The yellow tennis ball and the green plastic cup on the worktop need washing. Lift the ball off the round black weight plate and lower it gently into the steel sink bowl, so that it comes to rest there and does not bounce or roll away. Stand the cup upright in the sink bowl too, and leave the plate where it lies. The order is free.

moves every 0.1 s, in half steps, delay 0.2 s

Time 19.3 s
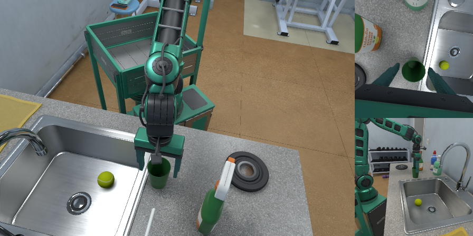C548 R496669343500600500402500520098e502560441

hold
hold
hold
R499494502
R499484502
R499472502
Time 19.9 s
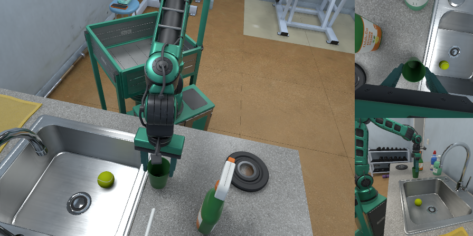C548 R496669343500600500402500520072e502560441

R489458505
R476448510
R460450514
R454464515
R458476514
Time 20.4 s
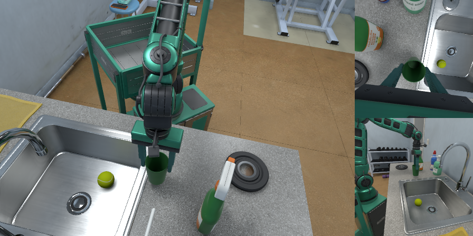C548 R493660344500600500402500520072e500559446

R467486510
R483494506
hold
hold
hold
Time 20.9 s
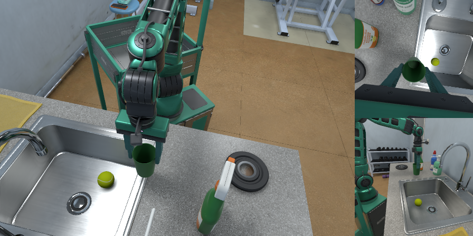C548 R485656346500600500402500520072e499559447

R483496508
R462492513
R435490522
R414492527
R402494530
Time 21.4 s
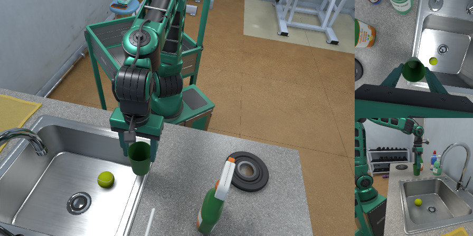C548 R480655347500600500402500520072e498559448

R398496531
R395498534
R395498534
R395498532
R396500531
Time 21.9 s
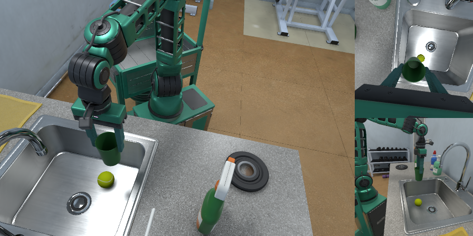C548 R454654355500600500402501520072e495559448

R396508531
R400522530
R408542527
R417562524
R439578519
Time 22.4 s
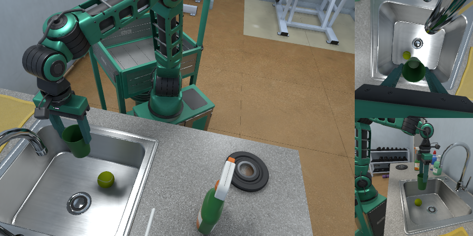C548 R424659364500600500402500520072e490562437

R452590516
R469598509
R479602505e492530424
R489604505
R497604503
